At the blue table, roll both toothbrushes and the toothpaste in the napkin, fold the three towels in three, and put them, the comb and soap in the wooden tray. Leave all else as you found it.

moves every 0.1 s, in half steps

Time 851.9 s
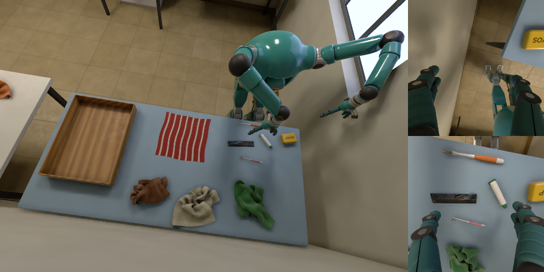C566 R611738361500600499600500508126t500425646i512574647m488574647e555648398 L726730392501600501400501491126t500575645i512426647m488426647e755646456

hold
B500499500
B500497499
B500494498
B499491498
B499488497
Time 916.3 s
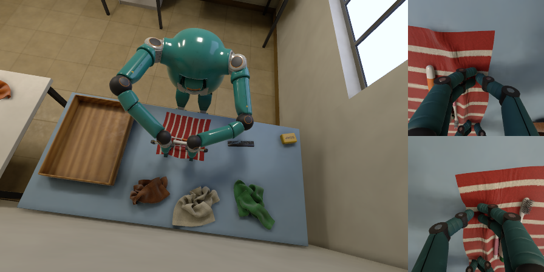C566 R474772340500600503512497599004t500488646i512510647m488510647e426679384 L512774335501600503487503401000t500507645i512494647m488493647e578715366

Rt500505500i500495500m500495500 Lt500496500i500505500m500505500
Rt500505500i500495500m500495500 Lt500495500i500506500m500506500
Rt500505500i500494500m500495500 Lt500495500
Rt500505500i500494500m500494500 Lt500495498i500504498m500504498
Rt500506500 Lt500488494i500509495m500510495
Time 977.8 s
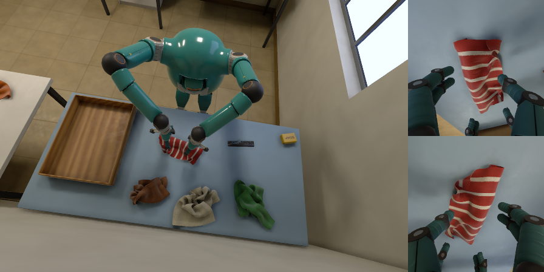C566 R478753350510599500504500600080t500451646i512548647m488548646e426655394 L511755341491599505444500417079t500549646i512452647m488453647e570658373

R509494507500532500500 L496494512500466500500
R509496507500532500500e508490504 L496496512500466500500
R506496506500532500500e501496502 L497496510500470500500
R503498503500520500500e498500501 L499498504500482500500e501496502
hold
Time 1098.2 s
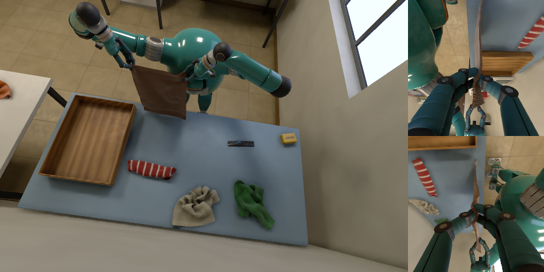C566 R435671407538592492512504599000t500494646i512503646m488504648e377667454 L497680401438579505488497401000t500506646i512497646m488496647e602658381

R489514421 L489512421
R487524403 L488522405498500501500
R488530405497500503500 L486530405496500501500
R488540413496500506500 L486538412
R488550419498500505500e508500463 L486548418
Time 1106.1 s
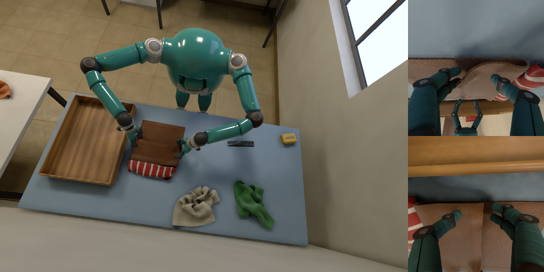C566 R428768354505600492512507599053t500465645i512534646m488534647e383689417 L490769340447585500488493401052t500536645i512466646m488466646e589707367

R502498512506500500500 L502498512506500494500
R502496512506500500500 L502498512506500494500
R501496510504500501500 L501498510504500494500
R501498508505500502500 L501498508504500494500
R501498508506500500500 L500496506505500496500
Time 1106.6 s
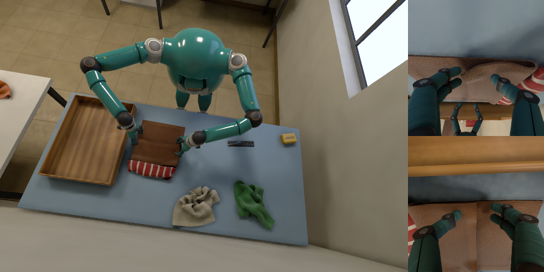C566 R428768357505600498512501599052t500465645i512534646m488534647e384688416 L490769343452588505488499401052t500535645i512466646m488466646e587706366

L499498504503500497500
hold
L500500500
hold
hold
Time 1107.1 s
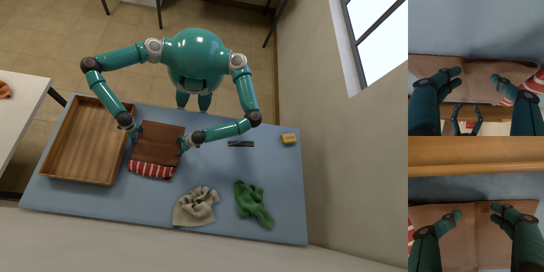C566 R428767358505600500512500599052t500465645i512534646m488534647e384688416 L490769344453588506488500401052t500535645i512466646m488466646e586705366

R502490506501510502500 L502490506494508496500
R506478511501520502500e499484504 L502478512491518493500
R507468513501522502500e500476506 L504472518490522491500
R508466516503522501500 L505470520490520489500
R508464516503522501500 L505466520490520489500
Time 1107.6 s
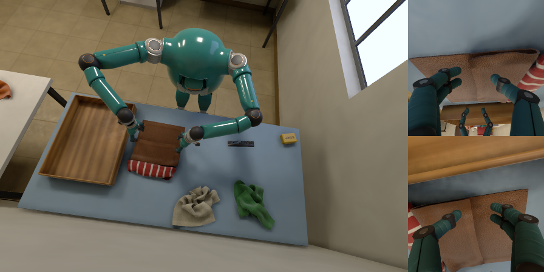C566 R430761361504600499528499596052t500465645i512534646m488534647e383684418 L491763347460592505474494404052t500535645i512466646m488466646e585700365

R509470518503522501500 L505472521490522491500
R508474516500524500500 L504478522490522491500
R509484518503524501500 L504486522490522489500
R508494516503524501500 L501494521490524491500
R508498516500526500500 L501500521494526494500
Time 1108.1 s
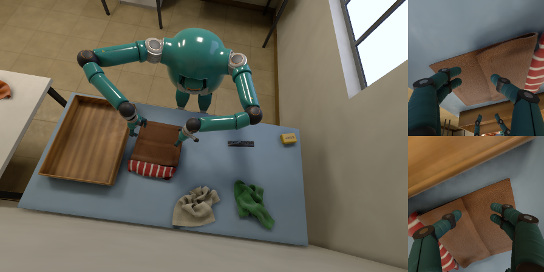C566 R432755365503600500549498587052t500465645i512534646m488534647e382682420 L492757353470595504453489413052t500535645i512466646m488466646e582695365

R507500519500530500500 L502502523495528493500
R507502519502530499500 L500502525495528493500
R507504519502528499500 L499502526495528493500
R507504519501528502500 L500504525495528493500
R507504521501528502500 L499504528495530493500
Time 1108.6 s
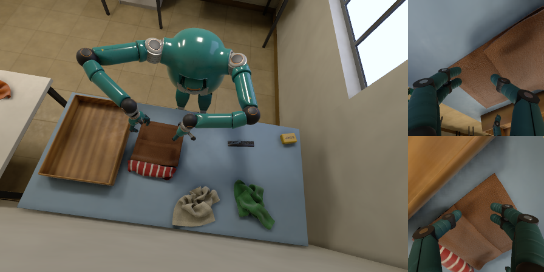C566 R434756371503600500571498571052t500465645i512534646m488534647e381681423 L492758360478597507431489429052t500535645i512466646m488466646e579694364

R507504521502528499500 L499504528495530493500
R505504521502528499500 L497504529496528495500e485490499
R508506523502530499500 L497504529494528494500
R508506523500530500500 L497506529494528494500
R507504521501528502500 L497506527495528493500
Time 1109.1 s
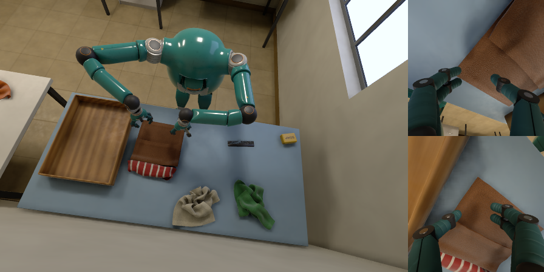C566 R436757377503600500588498548052t500465645i512534646m488534647e380681425 L491759368485599507413491452052t500535645i512466646m488466646e574692364

R507504519503528501500e499492504 L497506527495528493500
R507506519502528499500 L497504527495528493500
R507506519500528500500 L499504526495528493500
R504504518500528500500 L498506524495528493500
R504504518502528499500 L497506522494528494500
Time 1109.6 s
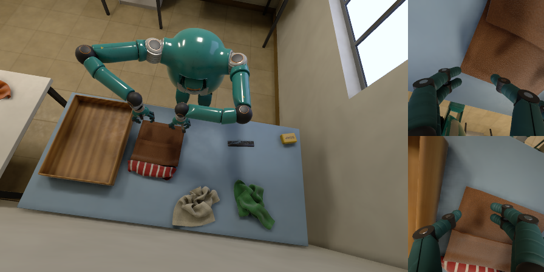C566 R438759382503600499597498523052t500465645i512534646m488534647e380680427 L491761375494600506403495477052t500535645i512466646m488466646e568691364

R505504515502528499500 L497504520494528496500
R505504513501528502500 L498504520496528495500
R504504511501528502500 L498504518495528493500
R504504511502530499500 L499504515495528493500
R501502510502528499500 L498502513495526493500
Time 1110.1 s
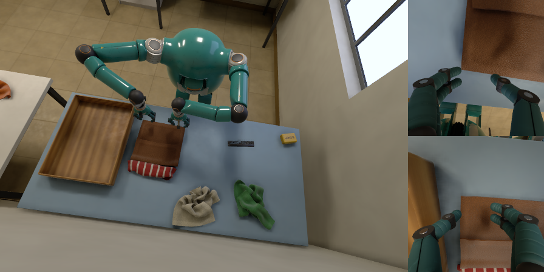C566 R439760386502600500600498495052t500465645i512534646m488534647e379681427 L490762380500600502400500505052t500535645i512466646m488466646e562691364

R502500506500516500500 L498500507497516497500
L501500502497506499500
hold
L500500500
R500504500 L498502501
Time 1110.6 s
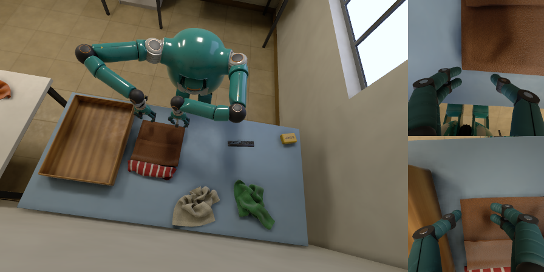C566 R439760386502600500599498488052t500465645i512534646m488534647e379681428 L490762381502600500401502512052t500535645i512466646m488466646e560690364

R501520502 L497516499
R501536504 L497532499
R503542503 L496538499
R503538503 L496536499
R501528502 L498526501
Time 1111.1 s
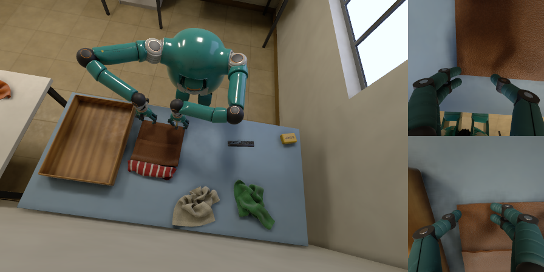C566 R439768387502600500599498488052t500465645i512534646m488534647e379685425 L489769381502600500401502512052t500535645i512466646m488466646e559695364

R500516500 L500516500
R500510500e502498495 L502512499
R500510500 L500510500e500500500
R500508500 L500506500
R500506500 L500506500
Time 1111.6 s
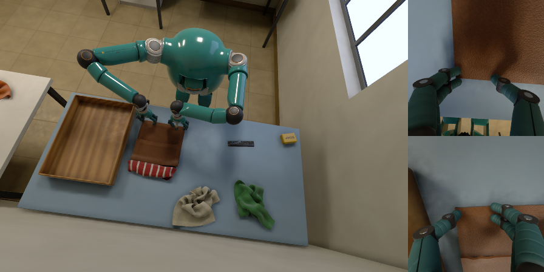C566 R439772387502600500599498488052t500465645i512534646m488534647e380685424 L489772381502600499401502512052t500535645i512466646m488466646e558696364

hold
Lt500500501
Li500501501m500500501
Rt500500501i500501501
Lt500498500i500503500m500502500
R502506499t500507499i500495499m500495499 L499506498t500492499i500506499m500506499
R504506499t500515497i500488498m500488498 L497508499t500484497i500512498m500512498
R504506499t500523493i500483496m500482496 L496506499t500477493i500517496m500517496
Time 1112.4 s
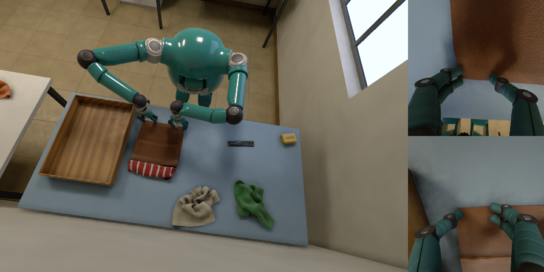C566 R440772387502600499599498488043t500471645i512530646m488531646e380685424 L488773381501600499401501512043t500531645i512470646m488471646e558696364

R502506499t500520494i500483496m500482496 L498506501t500478493i500516496m500516496
R503504501i500486497m500485497 L496504501t500486496i500511498m500511498
R504502501t500504500i500493499m500493499 Lt500496500i500505500m500504500
R502500499t500497503i500499501m500498501 L496500499t500502503i500499502m500498502
R502500499t500491505i500505503m500504503 L496502499t500508504i500494503m500494503
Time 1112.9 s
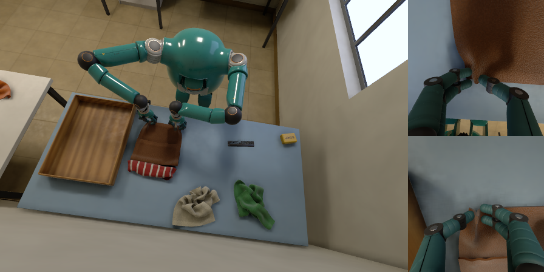C566 R441772387502600500599497488011t500488640i512515643m488516643e380686423 L487773381502600500401502512011t500513641i512484644m488485643e557697364

R504502499t500487505i500508503m500507503 L496502499t500511504i500492503m500491503
R506502500t500491504i500506503m500506503 L496502499t500509504i500494503m500494503
Rt500493503i500505502m500506503 L496504499t500507503i500495502m500495502
R504504501t500496502m500504502 L494504502
R504506501t500505499i500496499m500497500 L494506502t500495499i500504500m500504499
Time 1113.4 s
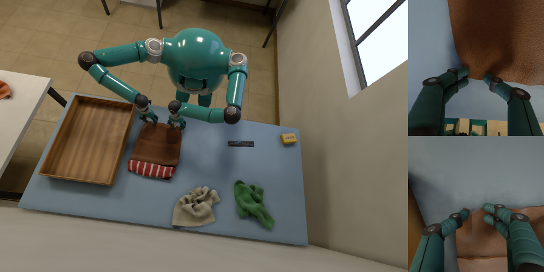C566 R442772387502600499599498488026t500478645i512521646m488520646e381686422 L486773381502600499401502512025t500521645i512479646m488478647e556696365

R504506499t500513495i500490497m500491497 L494506500t500488496i500510498m500511497
R506506498t500520492i500485495m500486495 L494506500t500481492i500516495m500516494
R504504501t500518492i500486495m500486495 Lt500483493i500515495m500515495
R504502501t500512495i500489497m500489497 L496502501t500488495i500511496m500511497
R504502501t500508497 L494500502t500491497i500509497
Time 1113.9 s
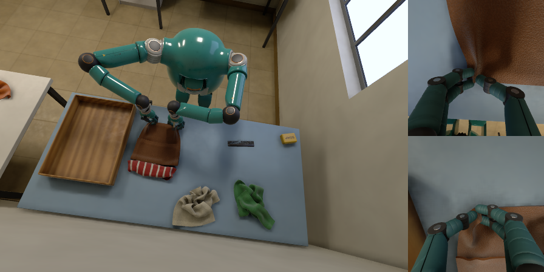C566 R444772387502600500599498488000t500494640i512506641m488511643e382686420 L485773381502600499401502512001t500507640i512489644m488490643e554697365

R504502499t500508497i500496499m500490497 L494502500t500490497i500510497m500509498
R506502498t500509497i500496499m500489497 L494502500t500490496i500511497m500510497
R508502499 L492502501t500489495i500512496
R508502499t500510496i500496499 L492502501t500488495m500511496
Rt500511495i500496499m500488496 L494502502i500513495
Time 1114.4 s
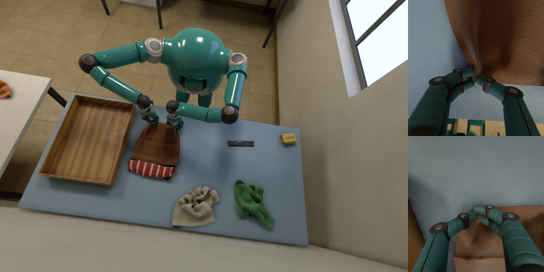C566 R445772387502600500599498488000t500494641i512503642m488510644e382687419 L483773381502600499401502512000t500507642i512489645m488490645e553697365

R502502499 Lm500512495
Rt500511495i500495499m500487496 L498504501t500488494
Rm500487495 Li500514495
Rt500512494i500495498m500486495
Rt500513494 Lt500487494
Ri500495498
hold
Rt500513493m500485494 L500502500i500514494
R501498502i500494497 L501498502
R499494504 L500494506
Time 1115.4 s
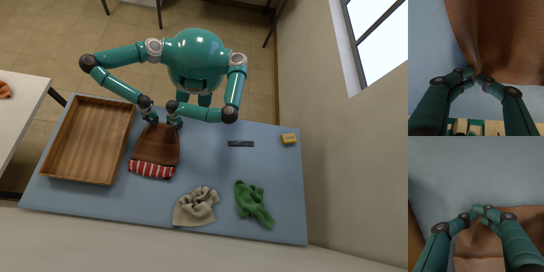C566 R446772387502600500599498488000t500495642i512501643m488510645e382687419 L483773381502600499401502512000t500507642i512489645m488490645e553697365

R501492508t500514493 L501490510m500513494
R502490512502500499500 L502490512502500499500m500513495
R503492520506500500500 L503492520506500500500
R504494528510500499500m500484493 L504496530510500499500
R506496536512500498500i500494497 L505498538512500498500t500486493i500514494m500514494
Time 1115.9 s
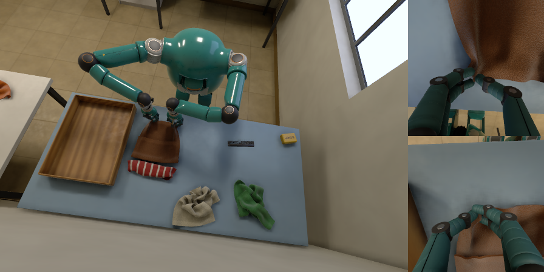C566 R446769391503600504599497488000t500495642i512501643m488510646e382685420 L484771386502600504401502512000t500507642i512490645m488490645e553696365

R506498542513500500500 L507498544512500498500
R505498538513500500500 L506498536512500498500i500515494
R503494527512500498500 L504494524512500498500
R500482506 L500482506509500501500
R498468488 L499468490503500503500
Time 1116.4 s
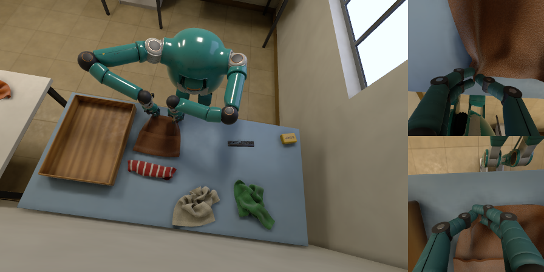C566 R447767399504599513599498488000t500495643i512501643m488510646e381685422 L485768394503599514401502512000t500507643i512490646m488490645e553698365

R498458477 L496456478501500504500
R496454470 L496454472501500504500
R496458465 L497458467502500506500
R496466465 L494466466500500506500
R496472463e509486490 L495472462499498504500
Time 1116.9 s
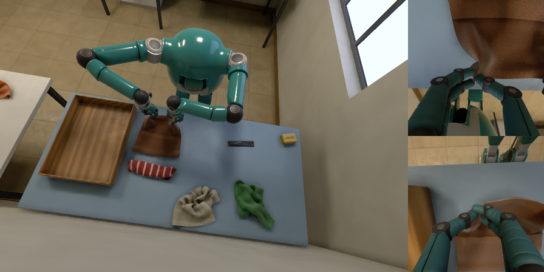C566 R446756391504599514599498488000t500495642i512501643m488510646e382681421 L484757386499599515401497512000t500507643i512490646m488491645e558692364

R494476460e512488485 L494474460501498504500
R494480458e511494483 L494478460501500504500
R494482458 L494482458499500504500
R495488457502500499500 L493486456502500506500
R495492455506500500500 L493492456506498504500
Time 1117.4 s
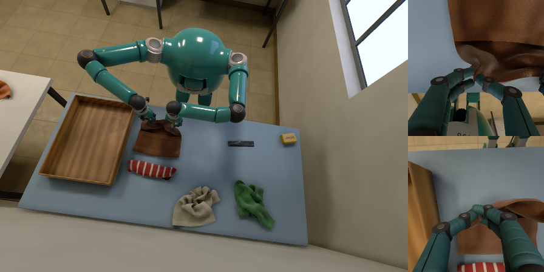C566 R445750380504599515599497488000t500495642i512501643m488510646e385679417 L482751375494599516401493511000t500507643i512490646m488491645e560691364

R494492453506500500500 L493494456506498506500
R492494454504500501500 L493494456506500506500
R493496456504500501500 L494494453506500504500
R495498455506500498500 L492496454506498504500
R494502453506500498500e525502468 L492502454506498506500
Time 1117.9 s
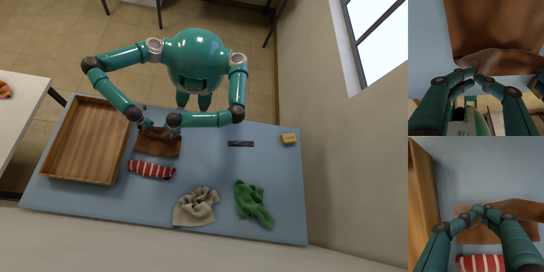C566 R443749369505598520599498487000t500495642i512501643m488510646e390681409 L481750363490597521401488509000t500507643i512490646m488491645e560693364

R493508451506500500500 L494508453508498506500
R494512453506500500500 L494512453508498506500
R494516453506500500500 L492516454506498506500
R495518455506500500500 L492518454506500504500
R494520460506500500500 L493518456508500504500
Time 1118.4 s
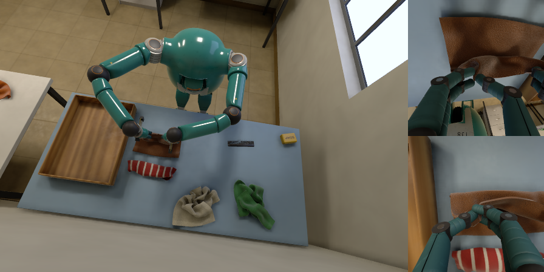C566 R442752356506596527599498487000t500495642i512501643m488510646e398685400 L479753351485595528402482507000t500507643i512490646m488491645e555698365

R494524460506500500500 L494522460508498504500
R495526462508500499500 L495524462508498504500
R496526465508500497500 L494526464508498504500
R495526468506500498500 L494526466506498504500
R496524472506500500500 L494524470506498504500
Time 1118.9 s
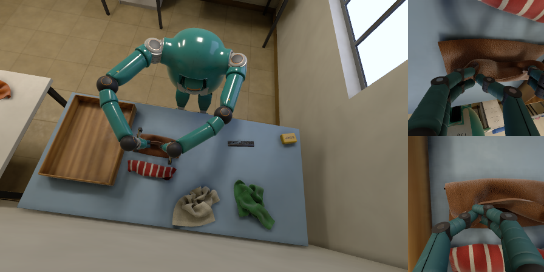C566 R440759344507594534599497487000t500495642i512501643m488510646e407692392 L478760339481591537403478504000t500507643i512490646m488491645e545703367

R498520477506500500500 L496518478505498502500
R500512487 L498510488504500501500
R499504496
L500500500
hold
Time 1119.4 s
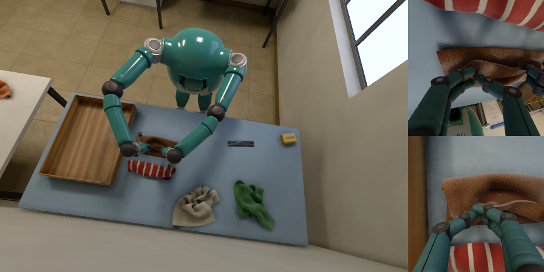C566 R440762341508593537599497487000t500495642i512501643m488510646e411694389 L477763337479589540403476502000t500507643i512490646m488491645e538704370

hold
hold
hold
hold
R499502504503500501500 L499502504502500499500
R501504510504500501500 L501504508506500498500
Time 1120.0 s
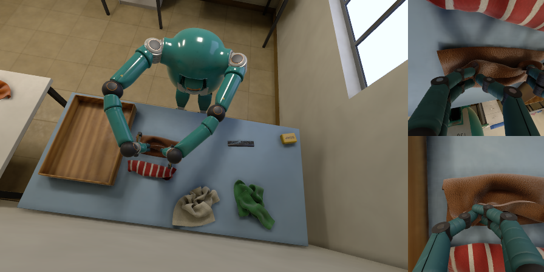C566 R440762342507592538599498487000t500495643i512501643m488510646e411694389 L478763337480589541403477502000t500507643i512490646m488491645e538704370

R502506512506500500500 L501506510505500496500
R501504510506500498500 L500504511505502496500
R501504510506500498500 L501504510505502496500
R500504511506500500500m500485494 L501504510505502496500
R498504505t500504497i500503500m500494497 L504504505t500495497i500505497m500504498
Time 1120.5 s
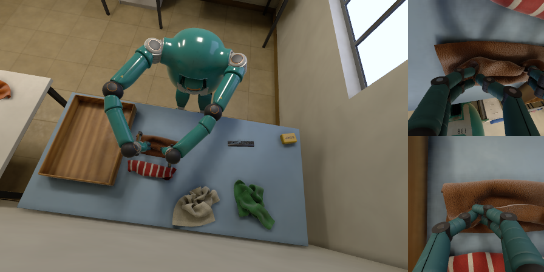C566 R440763345508590543599498487000t500495643i512501643m488510646e411696389 L478764340483588545402480502000t500507643i512490646m488491645e534705372

R496502501t500485502i500520504m500511501 L506500500t500513502i500488501m500488501
R494500500t500474503i500525504m500523501 L508500497t500526503i500477501m500477502
R494500500t500470503i500528503m500525501e500492500 L506500498t500528503i500475501m500475501
R493500498t500480501m500517500 L506500500t500518501i500484500m500483500
R493498498t500491500m500507500 L508500499t500507500m500493500
